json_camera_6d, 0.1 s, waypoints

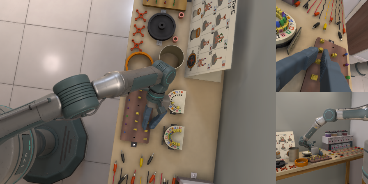R 33 136 1258, -23 83 51, -97 -16 -17, 11. Base. Camera 1301, 1 -13 -99
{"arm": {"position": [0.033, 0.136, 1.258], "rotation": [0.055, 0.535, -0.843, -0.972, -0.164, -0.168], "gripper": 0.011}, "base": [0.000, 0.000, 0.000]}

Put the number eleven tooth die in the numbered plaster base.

{"arm": {"position": [0.038, 0.133, 1.241], "rotation": [0.103, 0.529, -0.842, -0.981, -0.085, -0.173], "gripper": 0.009}, "base": [0.000, -0.001, 0.000]}
